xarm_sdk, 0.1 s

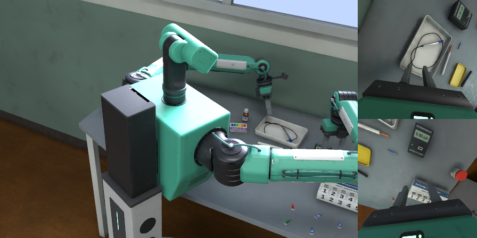R 602 -269 156, -1 0 -100, 85 -53 0, 51. L 691 113 78, -3 -41 -91, -75 -59 29, 28. Base. Camera -677 -936 1221, 51 63 -58, 78 -62 1
right.set_servo_cartesian([602.0, -269.3, 156.5, -179.8, 0.3, 57.8])
right.set_gripper_position(391)
left.set_servo_cartesian([690.8, 113.2, 78.1, 162.3, -16.8, -46.5])
left.set_gripper_position(218)
base.move(0.0, 0.0, 0.0)

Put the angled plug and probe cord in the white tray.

right.set_servo_cartesian([602.0, -269.6, 156.4, -179.8, 0.2, 57.8])
left.set_servo_cartesian([681.7, 100.2, 114.5, 166.5, -16.4, -51.3])
left.set_gripper_position(357)
base.move(0.1, -0.2, 0.0)
